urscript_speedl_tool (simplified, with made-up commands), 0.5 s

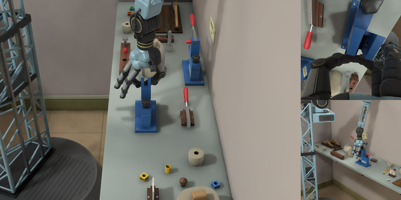R -8 1027 1427, 1 100 0, -97 1 -26, 0, tips 0 -11 154, 30 96 176, 0 5 156, -30 105 172. Base. Camera 1136, 1 61 79, 100 -1 0

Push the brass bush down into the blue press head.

speedl(in_tool([0.000, -0.003, -0.027, 0.00, 0.00, 0.00]), a=5)
rq_move(255)
set_thumb([0.000, 0.000, 0.000])
set_index([0.000, 0.000, 0.000])
set_middle([0.000, 0.000, 0.000])
set_ring([0.000, -0.004, 0.002])
set_base([0.000, 0.000, 0.000])
